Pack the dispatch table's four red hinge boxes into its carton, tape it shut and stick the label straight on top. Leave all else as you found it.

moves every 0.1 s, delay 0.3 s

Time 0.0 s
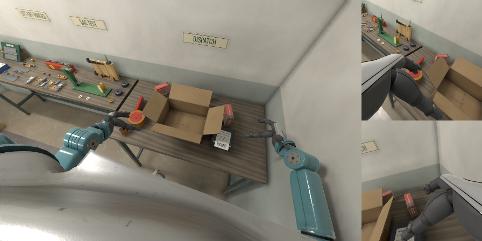C556 R584635331441560554568501573096t515488623i521606624m504606625e580608215 L448627333568564536559480422096t515512623i521394624m504394625e412597226 E520556

hold
R499497504499502500500t500506501i500494501m500494500 L506501506t500494501i500506501m500506500
R499493509497504500500t500511501i500489501m500488500 L515503515t500489501i500511501m500512500
R498490512494508500500t500511501i500488501m500488500e488502515 L524505525499502503500t500489501i500512501m500512500
R498490513492512499500t500512500i500488500m500488500e486502517 L531506533498505507500t500488500i500512500m500512500
R498489513491514499500t500512500i500489500m500488500e483501521 L534506536498506509500t500488500i500511500m500512500
R498489512490515499500t500511501i500494501m500497500e484499524 L535505536498507509500t500489501i500506501m500503500
R498489512490516499500t500502500i500500499m500499500e489497526 L535505536497507509500t500498500i500500499m500501500
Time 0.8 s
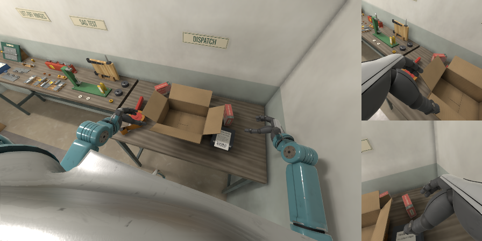C556 R583632334446564555574505567080t515499624i521594626m504595625e577608219 L456628341567566533558481421080t515501624i521406626m504405625e416602233 E520556

R498489512490515499500t500502500i500499500m500499500e493495527 L535505537497507510500t500498500i500501500m500501500
R498489513490515500500t501514498i500490499m500493499e495492529 L536506537498507510500t501486498i500510499m500507499
R498490513490515500500t500501500i500498500m500497500e498490531 L536506536498507509500t500499500i500502500m500502500
R498490513489515499500t500507500i500495500m500496500e500488533 L535506536497507509500t500494500i500505500m500504500
R498489512489515499500t499493500i500504500m500501500e501485534 L535505536497507509500t499507500i500496500m500499500
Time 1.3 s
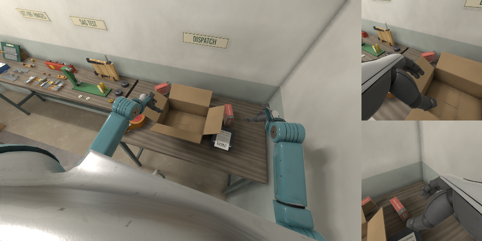C556 R583627341463575555590514542062t515509625i521586625m504587625e570607232 L474632360558579522550487415062t515491625i521414625m504413625e427608261 E520556

R498489513490515499500e501482534 L536505536498506508500e526482546
R498490513490515499500m500501500e501479535 L536506535499505507500m500499500e525478545
R497489514492512500500e503478533 L531505531499503505500e523478537
R498487515495508500500e505479528 L524504525e518481529
R499490511497504500500e505484518 L515503516e510487517
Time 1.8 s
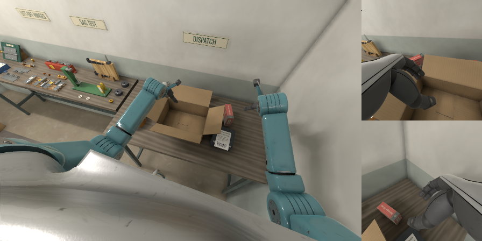C556 R583622348479585549598518511058t515511624i521583625m504584625e569600249 L493636379546588511541490409058t515489624i521417625m504416625e442603287 E520556

R499495505 L506501506501500500500
hold
hold
hold
B503503501
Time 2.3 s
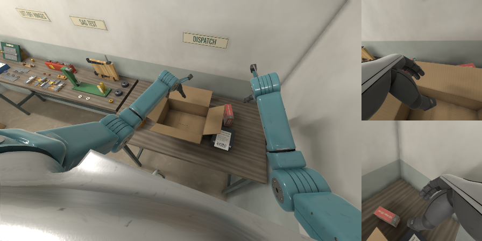C556 R582617353484588544598518499060t515510624i521584625m504584625e571591261 L502637389543590510540491409060t515490624i521416625m504416625e450594300 E520556

B510509502
B519518504
B528526506
B535533507
B540538508
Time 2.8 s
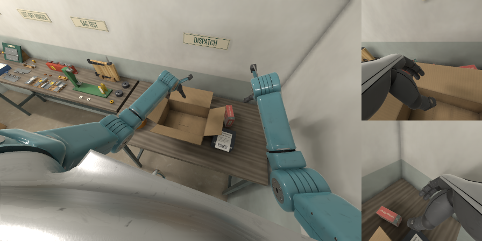C556 R582617353484588545598518500060t515510624i521584625m504584625e571591261 L502637389543590511540492409060t515490624i521416625m504416625e450595300 E520556

B544541509
R500500500 B545542510
B543541509
B539537508
B533532507
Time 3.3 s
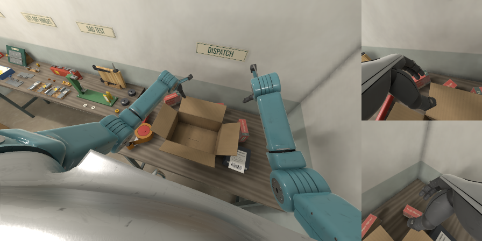C556 R582617353484588544598518500060t515510624i521584625m504584625e573591258 L502637389543590510540491409060t515490624i521416625m504416625e451595297 E520556

B527525506
B519517504
B509508502
hold
hold
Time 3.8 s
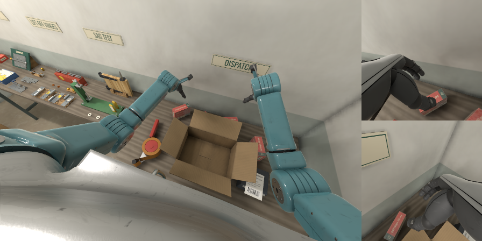C556 R582618352484588544598518500060t515510624i521584625m504584625e572591261 L502638389543590510540491409060t515490624i521416625m504416625e450595299 E520556

hold
hold
hold
hold
hold
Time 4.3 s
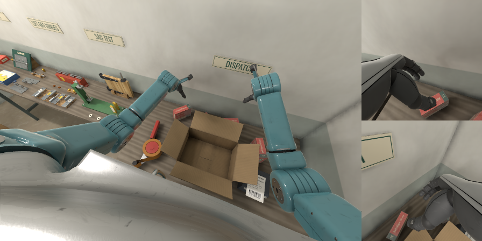C556 R582617353484588544598518500060t515510624i521584625m504584625e571591262 L502637389543590510540491409060t515490624i521416625m504416625e450595300 E520556

hold
R500505501e509503500 L500505501e505507497
R500513501e511510501 L500513501e509516494
R501521499e506518500 L500521499e510524493
R500525499e501523499 L500525500e510525494
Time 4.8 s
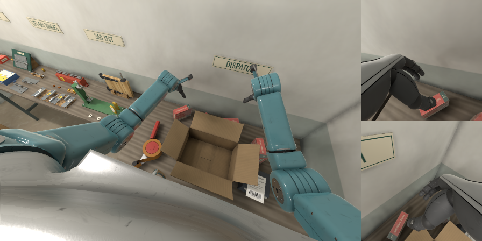C556 R582617353484588544598518500060t515510624i521584625m504584625e571591261 L502637389543590510540491409060t515490624i521416625m504416625e450595300 E520556

R500526500e500523499 L500526500e510525495
R500523501e500522500 L500523500e508524496
R500521500e500522501 L500521500e506523497
R500520500e500522501 L500520500e506523497
R500520500e501522501 L500519500e507523497
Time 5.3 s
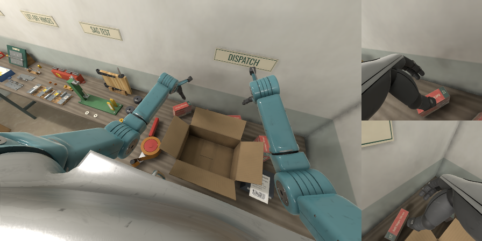C556 R582619352484588544598518500060t515510624i521584625m504584625e574591260 L502639388543590510540491409060t515490624i521416625m504416625e455597296 E520556

R500519500e501522501 L500519500e507523497
R500518500e501522501 L500518500e508523497
R500513500e501520502 L500513500e508522497
Le508512497
hold
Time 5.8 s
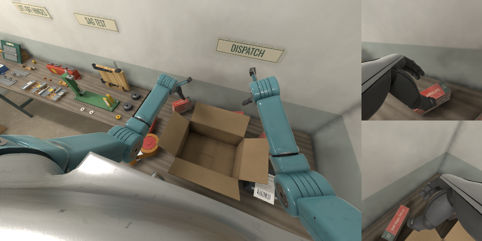C556 R581619351484588544598518500060t515510624i521584625m504584625e573591259 L501639386543590510540491409060t515490624i521416625m504416625e458597293 E520556

hold
hold
hold
E498500
E483498
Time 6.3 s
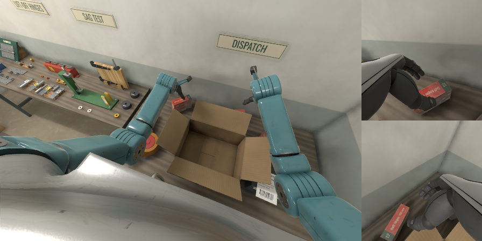C556 R581617350484588544598518500060t515510624i521584625m504584625e573592259 L501637386543590510540491409060t515490624i521416625m504416625e460599291 E520556

E459495
E440493
E441494
hold
hold
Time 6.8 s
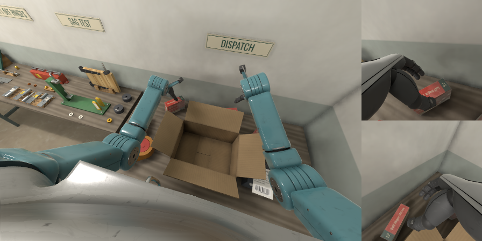C556 R569618357480588542598518510060t515510624i521584625m504584625e570592266 L485638385542590514549491413060t515490624i521416625m504416625e454599287 E515555

hold
hold
hold
hold
hold
R510503493498500499500 L500501500
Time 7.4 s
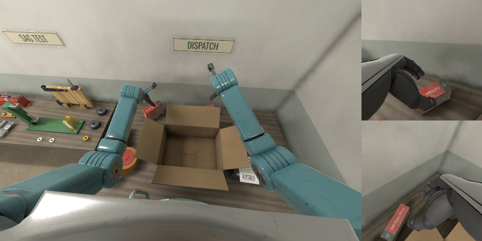C555 R546618367473588538595518526060t515510624i521584625m504584625e563593277 L459638380539590521563491423060t515490624i521416625m504416625e445599277 E505554

R521507486494500498500 L499502500e495500501
R529510482489500496500 L499503500e492500501
R531510482485501495500 L499504500e492500501
R530512483482501494500 L498504500e493500501
R529515485482501493500 L498505500e493500501
R530519487482500493500 L498505500e493499501
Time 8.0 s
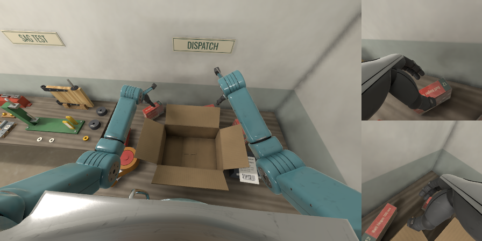C555 R555621360477593528596517524060t515510624i521584625m504584625e567594275 L459639380539590521563491423060t515490624i521416625m504416625e444599278 E505554

R532521488482500494500 L498505500e493499501
R533523488482501494500 L499504500e493499501
R532525488484501494500 L500504500e494499502
R523528490490500496500 L500504501e494499502
R513527493 L500504501e495499502
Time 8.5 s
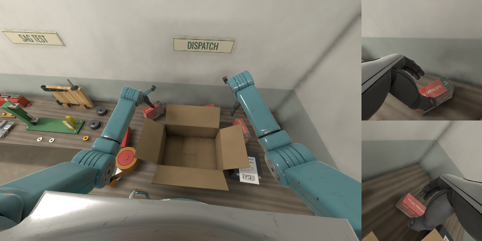C555 R573631351488599496598513518060t515510624i521584625m504584625e573590278 L458641379539590521563491423060t515490624i521416625m504416625e440599278 E505554

R505517495 Le497499501
R501506499
R500501500
hold
R500502500t500504500i500497500m500497500 L501502500t500496500i500503500m500503500
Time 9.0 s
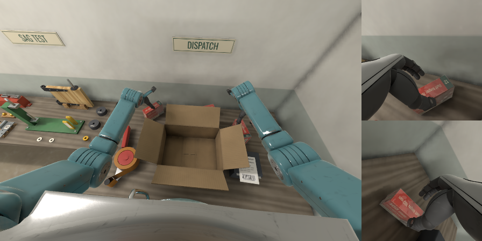C555 R582643347493598483598510516060t515510624i521584625m504584625e575589279 L458643380539590521563491423060t515490624i521416625m504416625e437598279 E505554

R500512499t500506500i500495500m500495500 L503511500t500494500i500505500m500505500e498499502
R499522498500501500500i500495500m500495500 L504522501t500494500i500505500e497497504
R499528498t500505500i500495500m500495500 L503528502t500495500i500505500m500505500e502496506
R499528499t500504500i500495500m500495500 L504529502t500496500i500505500m500505500e507496506
R499525499t500504500i500495500m500495500 L504524502t500496500i500505500m500505500
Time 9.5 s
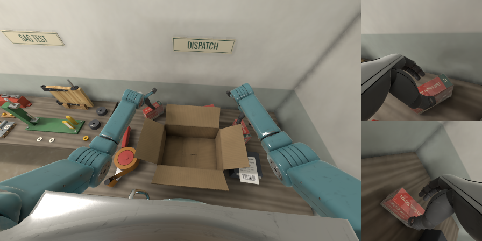C555 R582646347493598483598510516053t515513624i521581625m504581625e574590279 L459646380539590521563491423052t515487624i521419625m504419625e437598279 E505554

R499519499t500504500i500495500m500495500 L503518501t500496500i500505500m500505500
R500510499i500495500m500495500 L502510501i500505500m500505500
Rt500504500i500499500m500501500 Lt500496500i500505500m500505500
Ri500501500m500501500 Lt500501500i501500500m500502500
Rt501506499i500495499m500497499 Lt501488498i500508498m500503499
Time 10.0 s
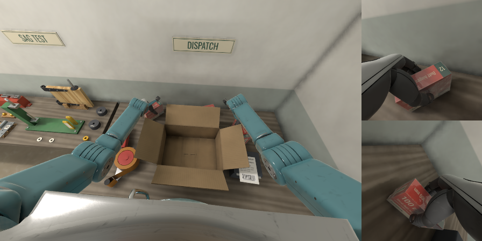C555 R581659346493598483598510515040t515519624i521574625m504574625e570590279 L460659381539590521563491423039t515481624i521427625m504426625e439596282 E505554

Rt502518496i500485497m500492498 Lt502474493i499516495m500507497
R500500500t503530490i499476493m500487496 Lt503464488i499523493m500511496
Rt503533488i499476492m500487496 Lm500511496
Rt503534488i499475492m500487496 Lt504465488i499524493m500513496
Lt504466488
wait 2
Re506497502
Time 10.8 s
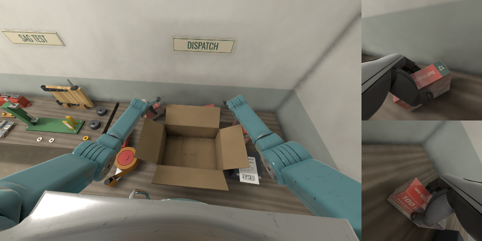C555 R581659346493598484598510516034t515523624i521571625m504572625e570590279 L460659381539590522563491423034t515478624i521430625m504429625e440596282 E505554

Re511494504
Re513492505
Re512492505
Re511491506
Re510490506
Re509490507
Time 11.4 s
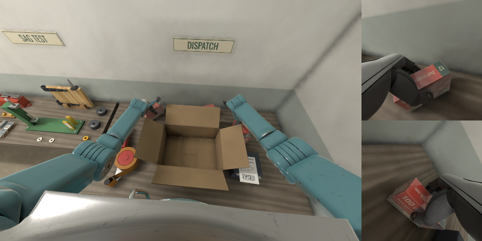C555 R581659346493598484598510516034t515523624i521571625m504572625e574588281 L460659381539590522563492423034t515478624i521430625m504429625e440596282 E505554

Re509489507
R499500500e508489507
Re506490506
hold
hold
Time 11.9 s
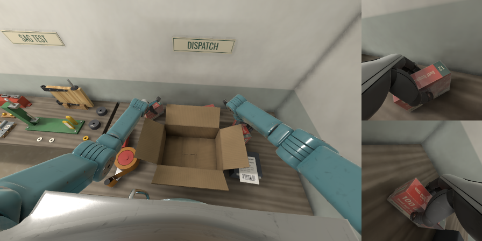C555 R581659346493598484598510515034t515523624i521571625m504572625e579582284 L460659381539590522563492423034t515478624i521430625m504429625e440596282 E505554

hold
R500497500 L500498500
R500492500 L500496500
R500484500 L500491499
R501475500 L500485499
R502467499 L501477499
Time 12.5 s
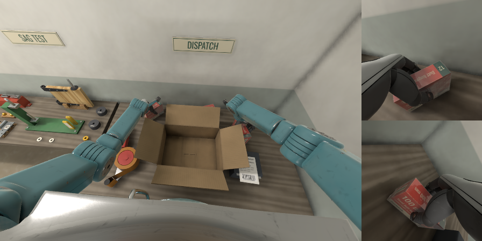C555 R581659346493598484598510516034t515523624i521571625m504572625e581580285 L460659381539590521563491423034t515478624i521429625m504429625e440596282 E505554

R502457497 L502473499e490500498
R501450496 L501467497e483498500
R500446495500499500500 L502463496e481497501
R498448492500495500500 L504461494e485498501
R497451491500490500500 L506460492e490499500
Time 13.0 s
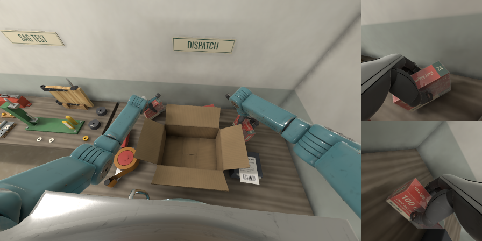C555 R581646345493598484598510516034t515523624i522571625m504571625e589577284 L461652380538590521563491423033t514478624i520430625m503429625e437597280 E505554

R494458489500485500500 L508457490e493499500
R490463488500482499500 L509457488500502499500e496500499
R485470487500481499500e515486497 L510458486500506499500e498501498
R482475486500481500500e514481499 L510459484501510500500e495500499
R478481485500481500500e512479501 L513462481501512500500e492499499
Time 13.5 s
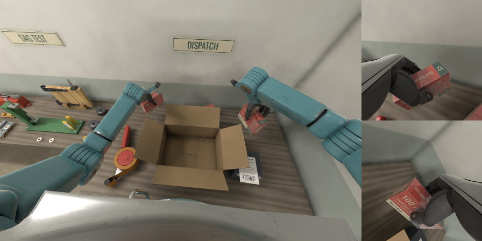C555 R580622341495599484595510529034t515523624i522571625m504571625e601569282 L464633377538590521563491423033t514478624i520430625m503429625e431596280 E505554

R475485483501481500500e508479503 L515467477501514500500e491499498
R472490481501482500500e504484504 L516476474501515500500e491501495
R471494481500482500500e500492504 L516484473501515500500e491503493
R468499480500481500500e496500504 L517493471501515500500e492505490
R467501480500481500500e493503504 L519499471501515500500e492505488
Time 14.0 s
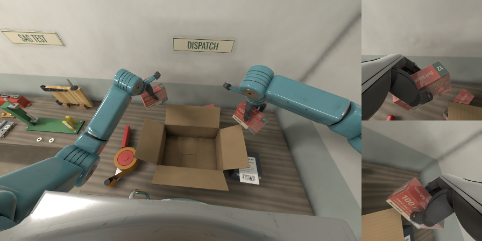C555 R570611333503599484579508561034t515523624i522571625m504571625e608560281 L471614367542589515548492413033t514478624i520430625m503429625e428597279 E505554

R467504480500481499500e491505505 L519505470500515500500e492506486
R466505480501481499500e489506506 L519508469501514500500e493506485
R467507479501481500500t502534487e489507505 L519510469501514500500e493507485
R468508479500481500500e489507505 L520511469501515500500e494506486
R470510480500481500500e488507505 L519511470500515500500t506465487m501512496e495504488
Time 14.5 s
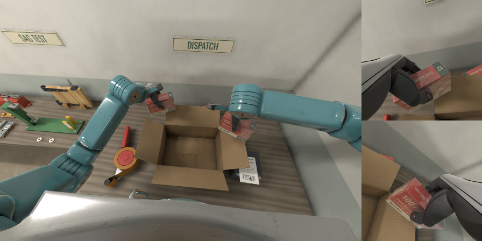C555 R554612323509599487553507585034t515523624i522571625m504571625e605560283 L481613352544590504522494403033t514478624i520430625m503429625e424599273 E505554

R471510481500482500500e488507504 L519511472500514501500e496503489
R473512482500485500500e486509504 L517511475501511500500e498504489
R475515482500488500500e484511504 L515513477500507500500e500506487
R479517484500493500500e485513502 L510514483e501505489
R485516488e487513500 L506511490e501504491
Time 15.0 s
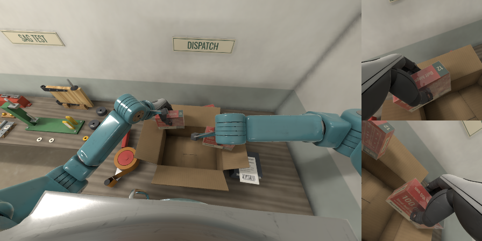C555 R537619313514599492520505598033t515523624i522570625m504571625e599565286 L491621336543590494496495400033t514478624i520430625m504429625e421602265 E505554

R492510494e493507500 L502506495e500502494
Re498501500 L501500498e500501498
Le499500500
R500496499
hold
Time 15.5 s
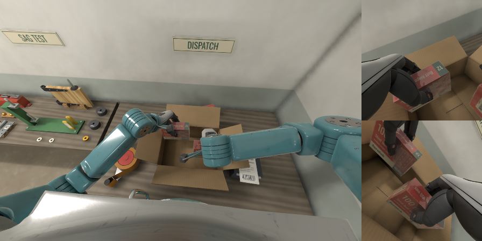C555 R528628306515599493509505599033t515523624i522571625m504571625e592571287 L496628328543590491490495401033t514478624i520430625m504429625e422605259 E505554

hold
R500508499 L500508499501500502500
R500520498 L501520499502500504500
R500529498e497511494 L502529498501501504500
R499531499e496511495 L501531500
R499531500e496512494 L499532500
